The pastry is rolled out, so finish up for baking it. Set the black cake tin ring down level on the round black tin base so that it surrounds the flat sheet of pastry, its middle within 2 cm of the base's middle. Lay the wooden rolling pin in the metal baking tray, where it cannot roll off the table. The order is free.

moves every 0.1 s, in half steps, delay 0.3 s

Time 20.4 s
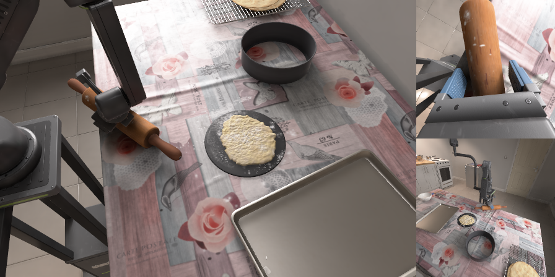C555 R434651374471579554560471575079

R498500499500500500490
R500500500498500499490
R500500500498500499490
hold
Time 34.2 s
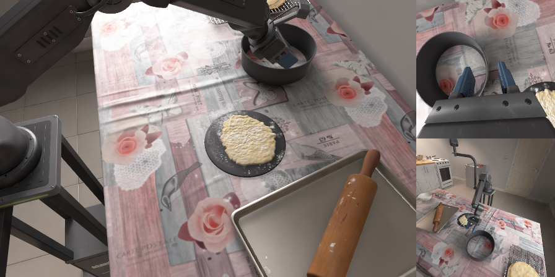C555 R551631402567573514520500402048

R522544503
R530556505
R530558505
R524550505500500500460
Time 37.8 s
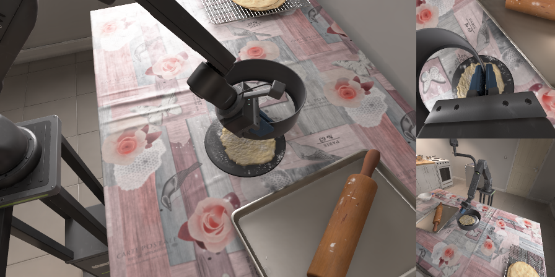C555 R529634343568573494492499400006

R474506456502506501500
R483504474
R491502489
R497500495502502499500
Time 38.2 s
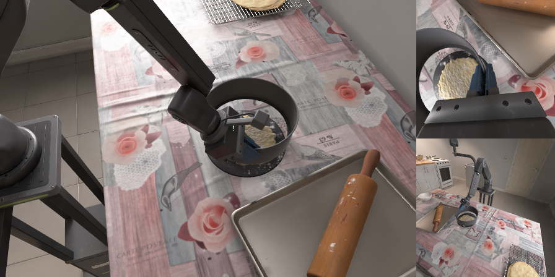C555 R521636329567573490486500401006

hold
hold
R501510502
R501520502
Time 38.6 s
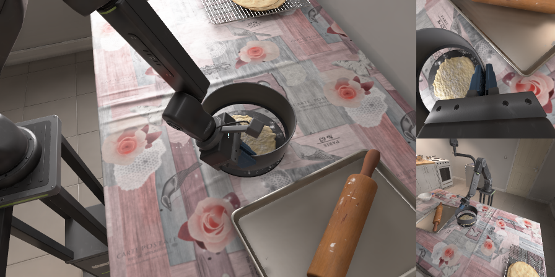C555 R519637326567573489484500401006

R501532502
R503538505
R501534504
R499524502
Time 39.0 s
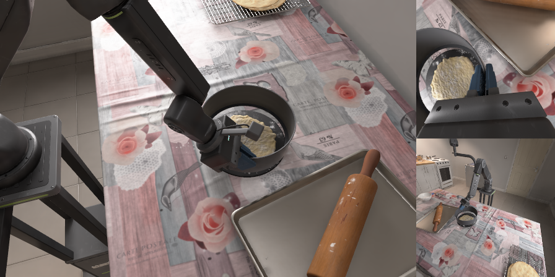C555 R519640326567573489484500401006

R500514500
R502508501500500500520
R500504500
R500502500
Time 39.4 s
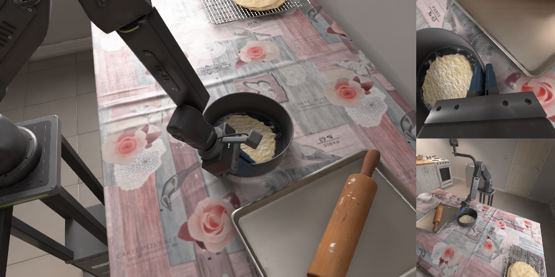C555 R520647327567573489484500401006

hold
hold
hold
hold
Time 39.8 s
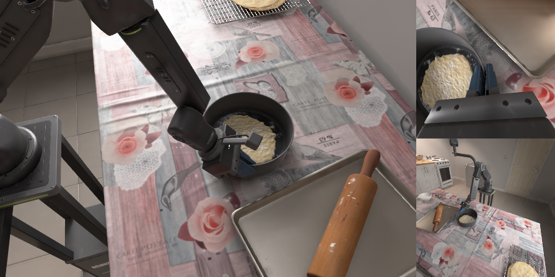C555 R520647327567573489484500401012

hold
R493486502500500500522
R484466504500500500540
R471440506500500500540
R458420506500500500540
